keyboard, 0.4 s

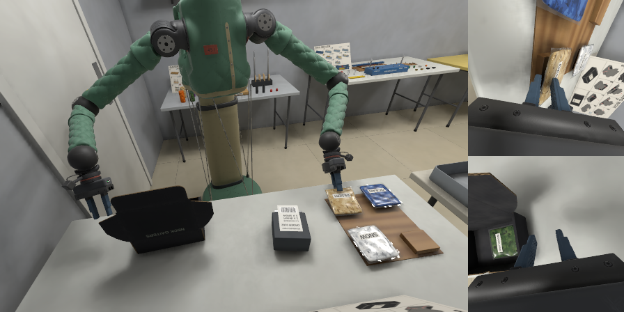R -518 564 494, 19 86 -47, -98 11 -19, 36. L 387 660 644, 2 66 -75, 1 -75 -66, 19. Base. Camera 709, -5 58 82, 100 8 0

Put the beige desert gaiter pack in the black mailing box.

L> a1 r48 w12 x19
